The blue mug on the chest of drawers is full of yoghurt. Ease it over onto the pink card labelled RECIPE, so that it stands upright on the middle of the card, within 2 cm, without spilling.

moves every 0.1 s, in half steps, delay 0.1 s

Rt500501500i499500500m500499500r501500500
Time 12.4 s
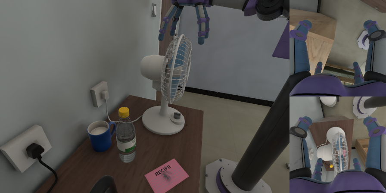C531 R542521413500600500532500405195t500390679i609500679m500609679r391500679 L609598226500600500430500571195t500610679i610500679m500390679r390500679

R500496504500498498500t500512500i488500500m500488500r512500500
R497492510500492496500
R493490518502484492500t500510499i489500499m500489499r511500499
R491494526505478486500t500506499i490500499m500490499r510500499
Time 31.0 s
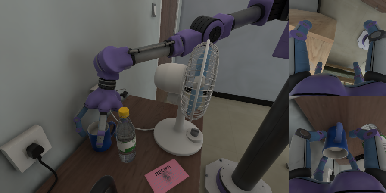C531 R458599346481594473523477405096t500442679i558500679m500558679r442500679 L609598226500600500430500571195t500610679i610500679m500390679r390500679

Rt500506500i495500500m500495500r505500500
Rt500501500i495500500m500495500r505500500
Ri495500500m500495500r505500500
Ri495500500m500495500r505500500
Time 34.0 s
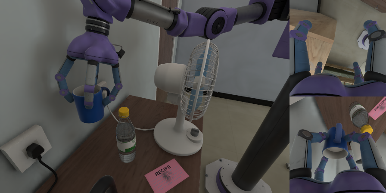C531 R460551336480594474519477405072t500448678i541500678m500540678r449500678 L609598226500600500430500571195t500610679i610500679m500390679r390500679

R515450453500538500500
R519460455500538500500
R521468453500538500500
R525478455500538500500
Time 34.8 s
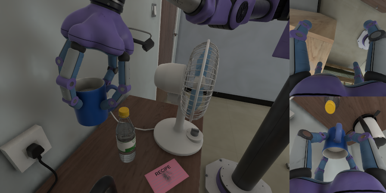C531 R469541318469594488466477409072t500448678i541500678m500540678r449500678 L609598226500600500430500571195t500610679i610500679m500390679r390500679

R542500460500538500500
R546506463500538500500
R550510463500536500500
R554516465502536500500
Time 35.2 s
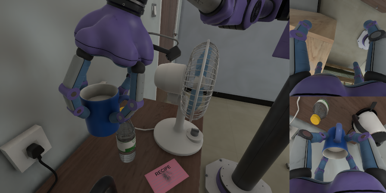C531 R479542310467594497442477422072t500448678i541500678m500540678r449500678 L609598226500600500430500571195t500610679i610500679m500390679r390500679

R558522467500538500500t500532487i457501476
R564528470500538500500
R570538474500538498500
R573548476500536498500
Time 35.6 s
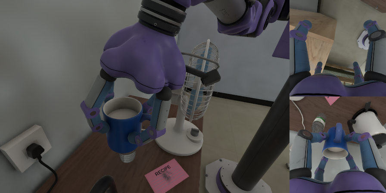C531 R492549304467594506423477440072t500448678i541500678m500540678r449500678 L609598226500600500430500571195t500610679i610500679m500390679r390500679

R577558482500534500500
R576568494502530500500
R570574504502526498500
R561578515500520498500
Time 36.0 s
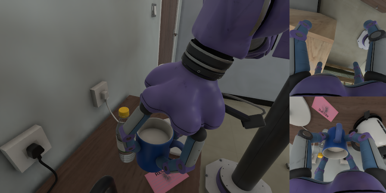C531 R507563303470594513412477459072t500448678i541500678m500540678r449500678 L609598226500600500430500571195t500610679i610500679m500390679r390500679

R551582525500516500500
R540586534502514500500
R528586538502512498500
R518580535500508498500
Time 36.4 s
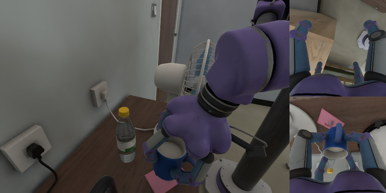C531 R516581309471594516408477469072t500448678i541500678m500540678r449500678 L609598226500600500430500571195t500610679i610500679m500390679r390500679

R508570529500506500500
R503552516
R502534506
R500514502
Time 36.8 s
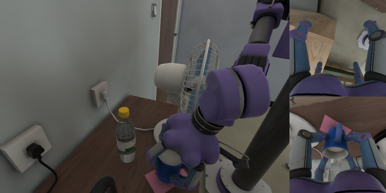C531 R517593313471594517407477471072t500448678i541500678m500540678r449500678 L609598226500600500430500571195t500610679i610500679m500390679r390500679

hold
hold
hold
R502504498
R504512498502502498500
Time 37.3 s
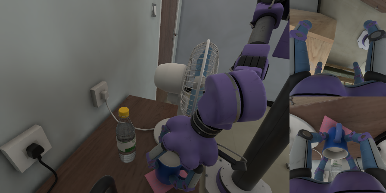C531 R517594313471594517407477471072t500448678i541500678m500540678r449500678 L609598226500600500430500571195t500610679i610500679m500390679r390500679

R504516498
R502512498i457501476m497459477r545501478
R502510498
R502506500
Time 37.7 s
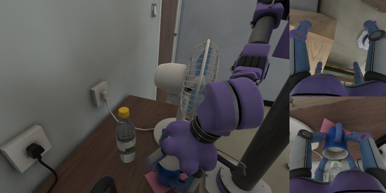C531 R518598313472594518407478472072t500448678i541501678m500540678r449500678 L609598226500600500430500571195t500610679i610500679m500390679r390500679

R500502500
hold
hold
R500502500t500524491i467501484m498468485r536501486
Rt500508498i488500496m499488496r513500497
